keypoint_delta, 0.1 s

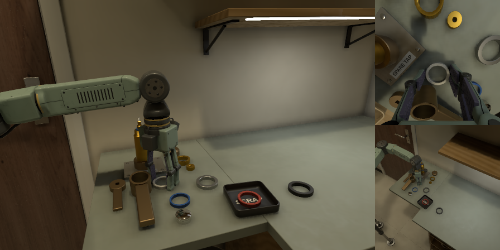R -81 321 537, 0 100 1, 87 0 -49, 54. Camera 339, -1 31 95, 100 4 0

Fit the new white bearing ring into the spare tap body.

R500500500506500496493500503
